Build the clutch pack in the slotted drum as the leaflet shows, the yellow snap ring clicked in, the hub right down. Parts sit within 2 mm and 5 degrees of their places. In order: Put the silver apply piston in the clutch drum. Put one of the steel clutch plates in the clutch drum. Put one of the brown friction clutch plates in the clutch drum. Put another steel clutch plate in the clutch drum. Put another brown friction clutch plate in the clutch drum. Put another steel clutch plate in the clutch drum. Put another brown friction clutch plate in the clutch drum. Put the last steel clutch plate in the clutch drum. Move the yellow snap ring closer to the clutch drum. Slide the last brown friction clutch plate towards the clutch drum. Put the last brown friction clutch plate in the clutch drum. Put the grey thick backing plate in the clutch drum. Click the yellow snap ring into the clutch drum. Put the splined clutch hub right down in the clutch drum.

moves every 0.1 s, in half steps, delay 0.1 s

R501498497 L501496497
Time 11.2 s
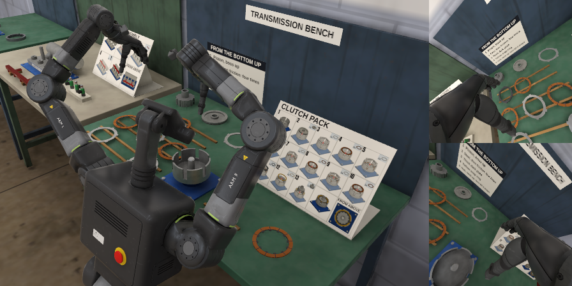C533 R497640523500600500566500575096t515488623i521606624m504606625r487607622l472604602e529619447 L422633588500600500434500425096t515512623i521394624m504394625r487393622l472396602e360635533

R498492494 L500490496
R497478492502500499500e499490506 L497478492502500499500e496480493
R495460492e497476507 L495460489e490460488
R495446492e493462504 L495446489e489442483
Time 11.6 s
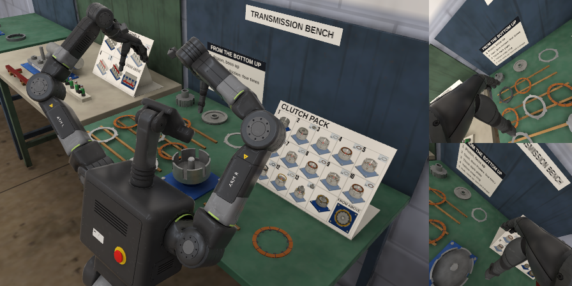C533 R496636523501600500566499575096t515488623i521606624m504606625r487607622l472604602e528617448 L421629587501600500434501425096t515512623i521394624m504394625r487393622l472396602e359631531

R497442492e489458502 L496440493502500499500e497436485
R501444497e488460500 L501444497e500438488
R502450499e488460500 L502448499e501442490
R502458499e492462498 L503458501e497450492
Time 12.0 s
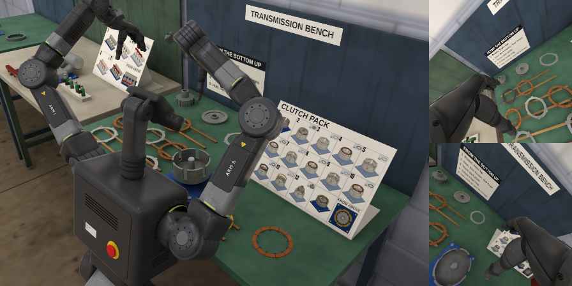C533 R496624522500600500566500575096t515488623i521606624m504606625r487607622l472604602e526608447 L421618586501600501434501425096t515512623i521394624m504394625r487393622l472396602e359618529

R502460499e492462495 L502460499e496452493
R502458499e492460495 L501458497500500500500e497450492
R503460498e493462497 L501458497e498450494
R503460498e493462497 L503458498e500450496
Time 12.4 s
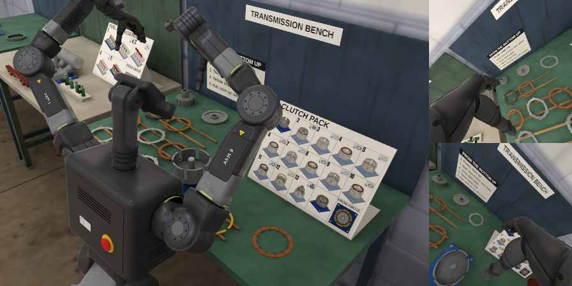C533 R496616522500600500566500575096t515488623i521606624m504606625r487607622l472604602e525600446 L421610587501600501434501425096t515512623i521394624m504394625r487393622l472396602e358608527

R504462500e493464500 L504460500e500452496
R503464501e494466502 L504464502500500500500e499454498
R503476501e499470503 L504476502e496462500
R503490501498500501500 L504490502498500501500e497480502
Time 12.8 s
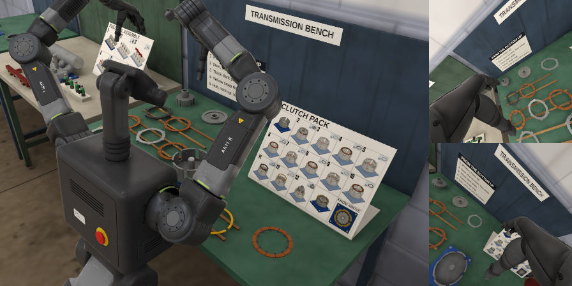C533 R496609523500600500566500575096t515488623i521606624m504606625r487607622l472604602e524593446 L421603587501600500434501425096t515512623i521394624m504394625r487393622l472396602e358598526

R504500500 Le499496503
hold
hold
hold
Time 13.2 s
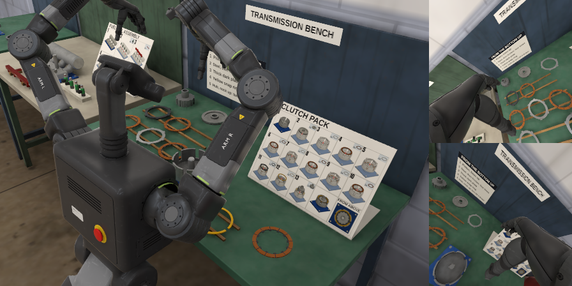C533 R497610523500600499566501575096t515488623i521606624m504606625r487607622l472604602e525593446 L422603588500600499434500425096t515512623i521394624m504394625r487393622l472396602e358598527

hold
L497496495
L492498495
L484498498502498499500
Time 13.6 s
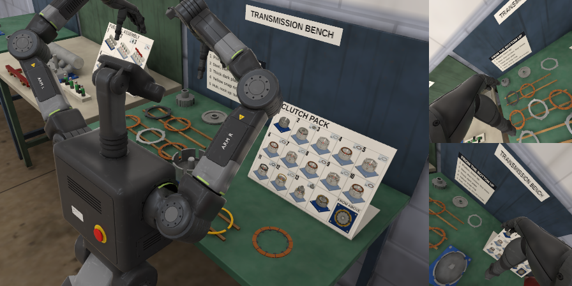C533 R497610523500600499566501575096t515488623i521606624m504606625r487607622l472604602e525593446 L421603588500600500434500425096t515512623i521394624m504394625r487393622l472396602e358598526

L477500498502496499500
L467502497e478506488
L459504495499496498500e473508484
L453504497501496497500e470512483
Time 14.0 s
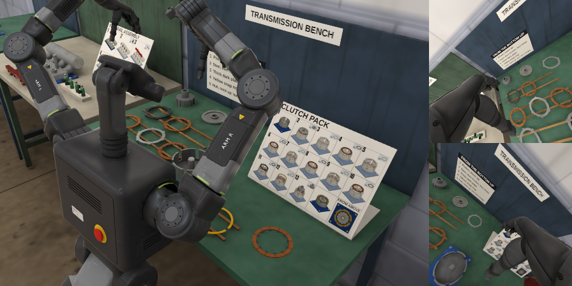C533 R497610523500600499566501575096t515488623i521606624m504606625r487607622l472604602e524593446 L415604588501600500436501423096t515512623i521394624m504394625r487393622l472396602e353600524

L447510496501496497500e464520485
L445514495498496497500e461524484
L442520495498496497500e461528484
L444526493497498495500e460530483
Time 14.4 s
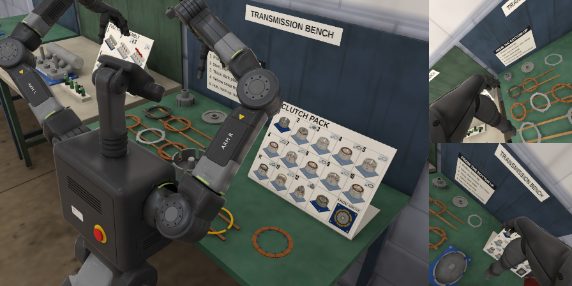C533 R497610523500600499566501575096t515488623i521606624m504606625r487607622l472604602e525593446 L403608587504600499438502421096t515512623i521394624m504394625r487393622l472396602e346604521

L444532493497500495500e459538484
L447536491496500493500e459544488
L454544491494502494500e463548490
L463550490493506493500e465552494
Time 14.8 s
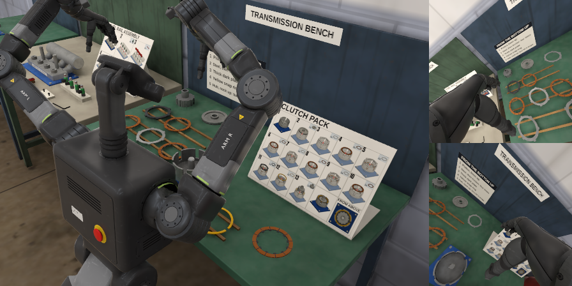C533 R497610523500600499566501575096t515488623i521606624m504606625r487607622l472604602e525593446 L392616586509600496438503421096t515512623i521394624m504394625r487393622l472396602e337613518

L472554490493508493500e469556496
L482556487493510493500e474558500
L494558487493514493500e480560506
L507556488495516492500
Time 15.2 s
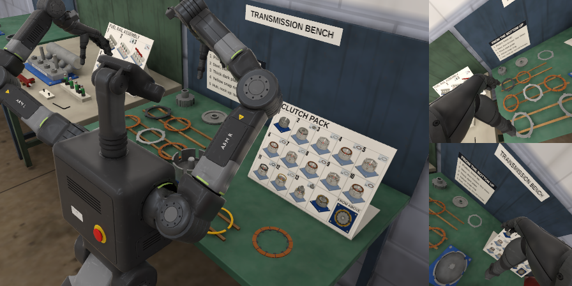C533 R497610523500600499566501575096t515488623i521606624m504606625r487607622l472604602e525593446 L388628584515598491433503426096t515512623i521394624m504394625r487393622l472396602e332625518

L520556487496520493500
L532552484497522495500e497554518
L541546483497524495500e506554527
L549540480498526497500e511554531
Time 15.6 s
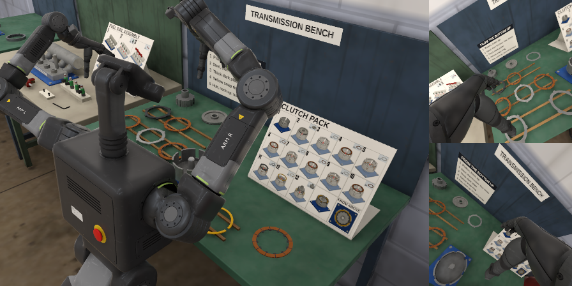C533 R497610523500600499566500575096t515488623i521606624m504606625r487607622l472604602e525593446 L394639581518597486423505437096t515512623i521394624m504394625r487393622l472396602e331637521

L555534479501528497500e516544532
L562526474503530498500e518536531
L564522473504530500500e522528534
L564512471506530501500e523518533
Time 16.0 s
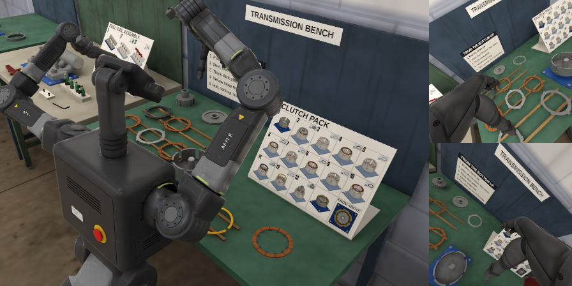C533 R497610523500600499566501575096t515488623i521606624m504606625r487607622l472604602e525593446 L406645576516597484411507454096t515512623i521394624m504394625r487393622l472396602e334644528

L563510469506530501500e523512533
L560504468508530502500
L558502468509528503500
L552498466510526505500e526500526
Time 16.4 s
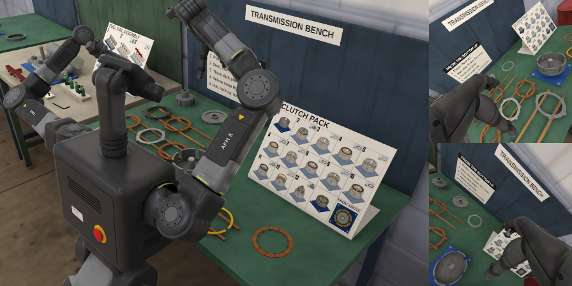C533 R497610523500600499566501575096t515488623i521606624m504606625r487607622l472604602e525593446 L418647570511598486404507474096t515512623i521394624m504394625r487393622l472396602e340646535

Re497496499 L546496468510522505500e522492519
L542494469510522505500e519488519
Re497500499 L537494469510520505500e520486516
Re498504504 L534494471510518505500e516486514
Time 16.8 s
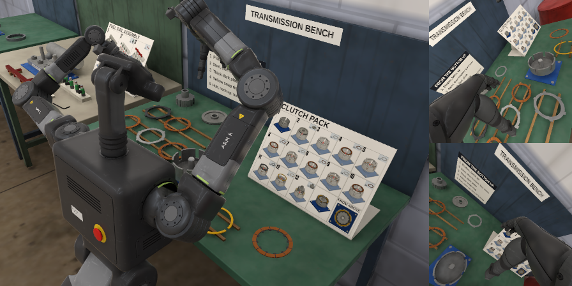C533 R497610523500600499566501575096t515488623i521606624m504606625r487607622l472604602e525592446 L426647565505600493401504490096t515512623i521394624m504394625r487393622l472396602e345644539

L525494477509514503500e515488509
L520494480508512505500e514488507
L515494483505510504500e512488507
L512494485505508504500e508490505
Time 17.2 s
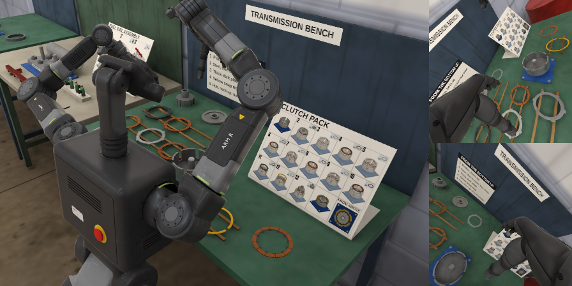C533 R497610523500600499566501575096t515488623i521606624m504606625r487607622l472604602e525593446 L431646561501600498400501499096t515512623i521394624m504394625r487393622l472396602e348642541

L509496487504506502500
L506496491503504501500
hold
hold
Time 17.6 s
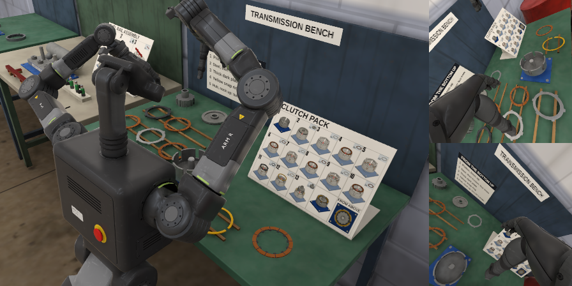C533 R497610523500600499566501575096t515488623i521606624m504606625r487607622l472604602e525593446 L432646560500600499400500502096t515512623i521394624m504394625r487393622l472396602e349641542

L501498497
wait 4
L501496494
hold
hold
hold
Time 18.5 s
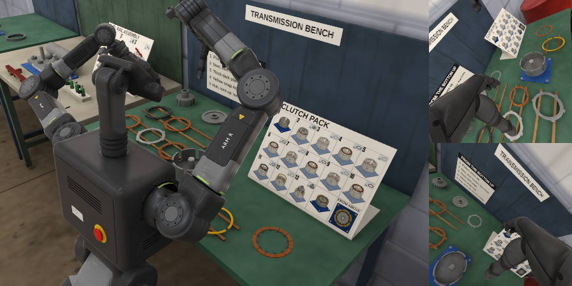C533 R497610523500600499566501575096t515488623i521606624m504606625r487607622l472604602e525593446 L432645559500600499400500502096t515512623i521394624m504394625r487393622l472396602e349641542

B502501497
B509504486
B519508473
B523509467
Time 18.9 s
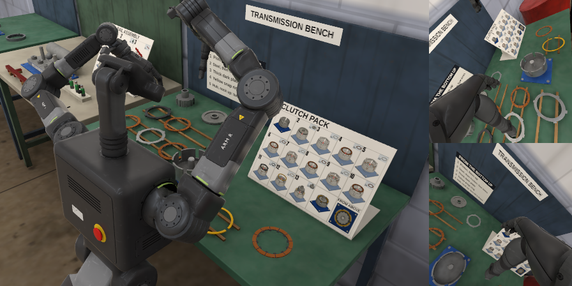C533 R500609523500600500569500573096t515488623i521606624m504606625r487607622l472604602e526593447 L437645562501600500400501506096t515512623i521394624m504394625r487393622l472396602e354641548

B517507476
hold
R495492484 L496490485503500500500
hold
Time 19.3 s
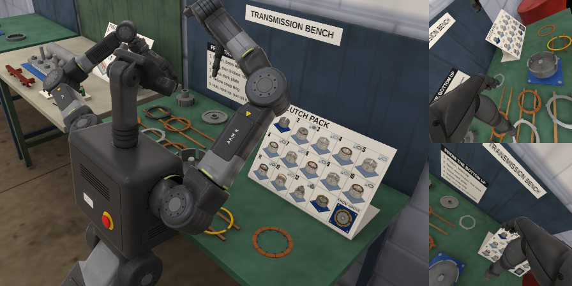C533 R507610527500600499572501570096t515488623i521606624m504606625r487607622l472604602e528593447 L445646568500600499401500510096t515512623i521394624m504394625r487393622l472396602e361641556

hold
hold
hold
hold
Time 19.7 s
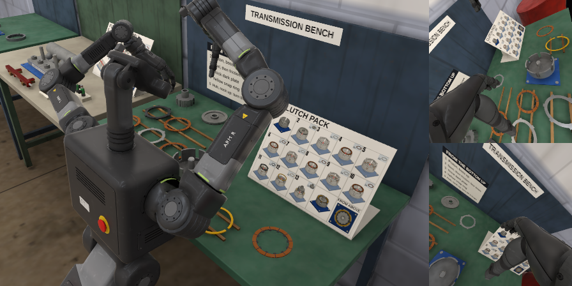C533 R506610526500600499572501570096t515488623i521606624m504606625r487607622l472604602e528593447 L445645567500600500401500510096t515512623i521394624m504394625r487393622l472396602e360641556

hold
hold
hold
hold
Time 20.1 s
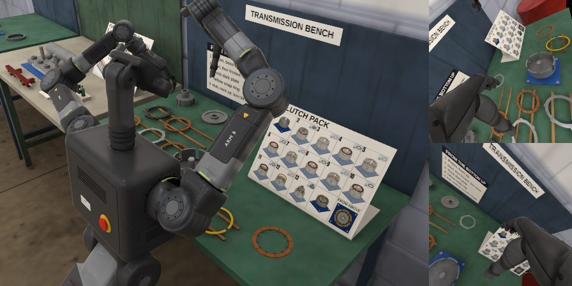C533 R507610526500600499572501570096t515488623i521606624m504606625r487607622l472604602e528593447 L445645567500600500401500510096t515512623i521394624m504394625r487393622l472396602e361641556

Lr500502500
Li501500500m501500500r500520501l501508504
Li502500500r501552487l503537506
Lm502500500r502563458l507561486
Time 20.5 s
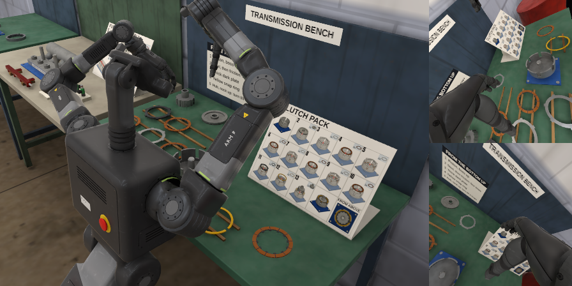C533 R507610526500600499572501570096t515488623i521606624m504606625r487607622l472604602e528593447 L445645567500600500401500510096t515512623i522395624m505394625r488417622l473408608e361641556

Li502500500r502543447l506555457
Lr502515460l504527453
Lr501502486l501504471
Lr500500498l500499491
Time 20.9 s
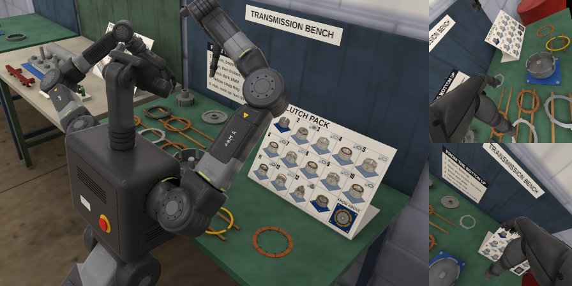C533 R507610526500600499572501570096t515488623i521606624m504606625r487607622l472604602e528593447 L445645567500600500401500510096t515512623i524395624m506394625r490460569l478461562e361641556

L502498499t500498501i500506501m500503500r500500497l501500497
L506504505500496500500t500492501i500511501m500508500
L515512513500492500500t500489501i500514501m500512500l500500499
L529524531500486500500t500488501i500512500m500512500
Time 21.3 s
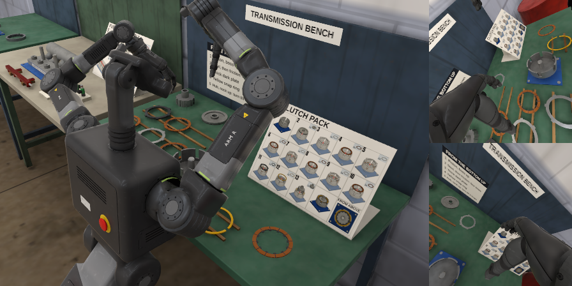C533 R506610526500600499572501570096t515488623i521606624m504606625r487607622l472604602e528593447 L446647569500600500400500507087t515505624i524406626m506401625r490460567l479461560e361641556

L542536549500480500500t500488500i500511500m500512500
L554548562500474500500t500488500i500504500m500512500
L560554570502470499500t500495500i500504500m500505500
L563556573502468499500t500495500i500503500m500505500
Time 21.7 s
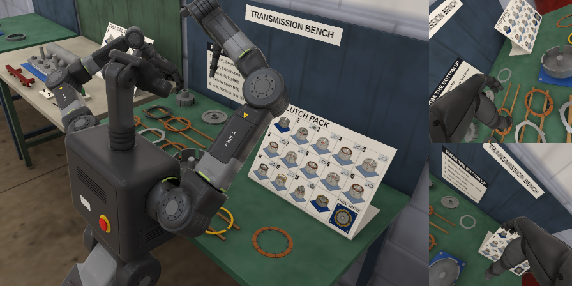C533 R507610526500600499572501570096t515488623i521606624m504606625r487607622l472604602e528593447 L456656581500600499400500490062t515492624i524415626m506415625r490460567l479461560e366641560

L563556573503468500500t500495500r500500499
L563556573503468500500t501477497i499510499m500511498r500500497l500499498e547496522
L563556573502468499500t500499500i500501500m500501500r500500499l500499500
L563554573502468499500l500500501
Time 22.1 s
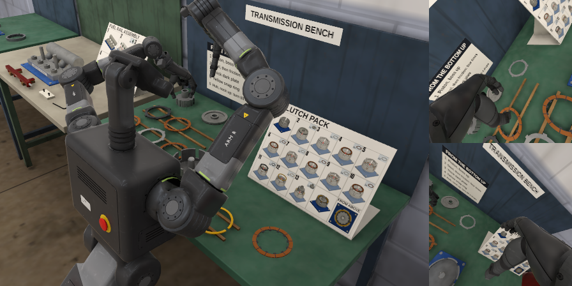C533 R507610526500600499572501570096t515488623i521606624m504606625r487607622l472604602e528593447 L469668597499600499405499469041t516478623i523422625m506422624r490460565l479460558e376641564

L562556571502468499500r500500501l500500501
L563556573502468499500i500498500
L563556573502468499500
L563556573503468500500e581510514
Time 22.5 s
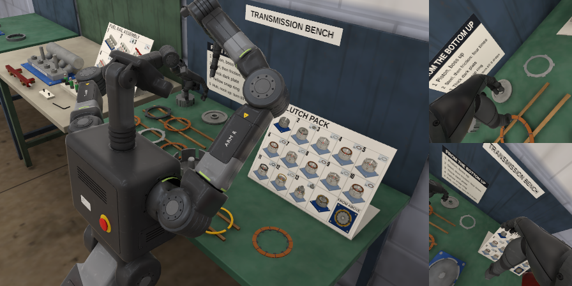C533 R507610526500600499572501570096t515488623i521606624m504606625r487607622l472604602e528593447 L481680612500600499414499448056t515489624i524418626m506418625r490460566l478461559e391643568

L563554573503468500500e587508509
L563554573504468499500e595512506
L559552568503470498500e598518501
L548550556502474499500e589522495
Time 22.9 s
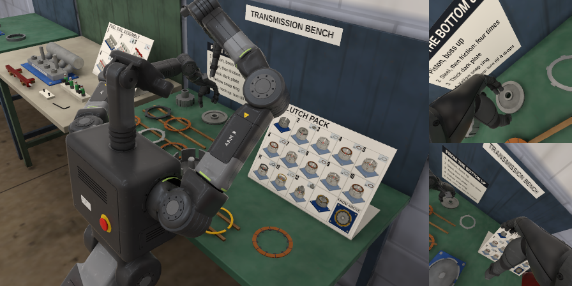C533 R507610526500600499572501570096t515488623i521606624m504606625r487607622l472604602e528593447 L494692627500600499427499431056t515489624i524418626m506418625r490460566l478461559e410646570

L536544541502482499500e572520493
L520534523503490500500
L509522508503494500500
L501508502
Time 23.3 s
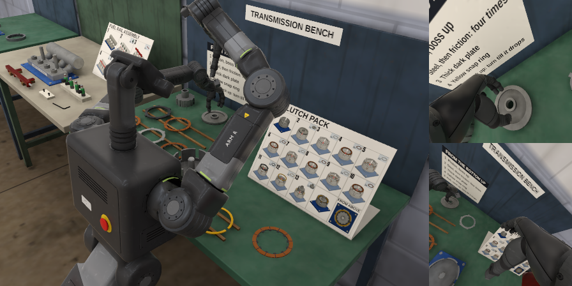C533 R507610526500600499572501570096t515488623i521606624m504606625r487607622l472604602e528593447 L499700634499600499434499425056t515489624i524418626m506418625r490460566l478461559e420649568

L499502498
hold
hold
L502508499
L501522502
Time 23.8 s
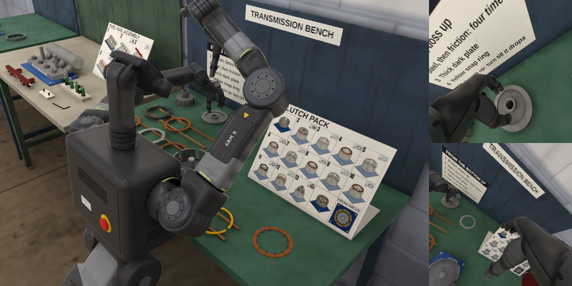C533 R507610526500600499572501570096t515488623i521606624m504606625r487607622l472604602e528593447 L499701634500600500434500425056t515489624i524418626m506418625r490460566l478461559e420650568

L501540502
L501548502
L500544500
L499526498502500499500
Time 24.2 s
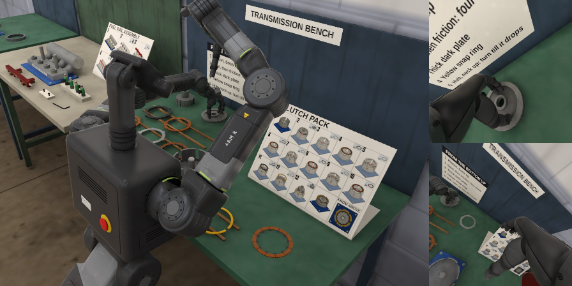C533 R507610526500600499572501570096t515488623i521606624m504606625r487607622l472604602e528593447 L499708635500600500434500425058t515490624i524418626m506418625r490460566l478461559e422654568

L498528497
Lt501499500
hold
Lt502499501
